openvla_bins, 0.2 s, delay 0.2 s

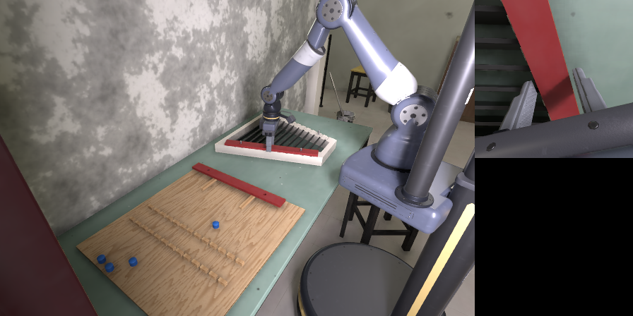R 136 -52 1139, 2 85 52, -29 51 -81, 47. Base. Camera 615, -3 -85 -53

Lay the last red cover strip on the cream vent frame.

119 122 109 128 133 131 116 128 128 128
